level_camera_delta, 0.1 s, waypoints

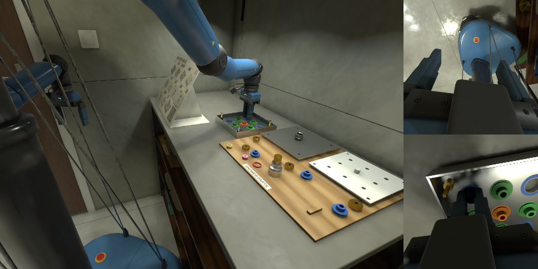R 228 353 890, 1 100 1, 38 0 -92, 17. L -530 332 749, 0 100 0, 100 0 -9, 94. Base. Camera 377, 1 46 89, 100 -1 0

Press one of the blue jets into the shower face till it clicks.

R500506500500501501484 L503500503500501501500 B500500500
